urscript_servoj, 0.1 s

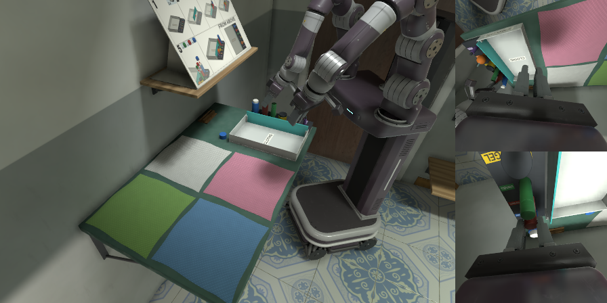R joints -22 20 18 121 -77 25 132, 434 -137 104, 38 -29 -88, 61 79 1, 26. L joints 12 13 9 110 30 47 -96, 441 188 216, 16 -34 -93, 90 45 -1, 15. Torso joints 664. Base. Camera 794 890 704, -13 -76 -64, -98 18 -1
servoj([-0.3820, 0.3463, 0.3162, 2.1042, -1.3430, 0.4308, 2.3078]) # right
rq_move(185) # right
servoj([0.2139, 0.2203, 0.1566, 1.9176, 0.5210, 0.8245, -1.6759]) # left
rq_move(214) # left
set_torso([0.664])
set_base([0.000, 0.000, 0.0000])

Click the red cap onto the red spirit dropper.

servoj([-0.3813, 0.3471, 0.3194, 2.1024, -1.3473, 0.4304, 2.3116]) # right
rq_move(255) # right
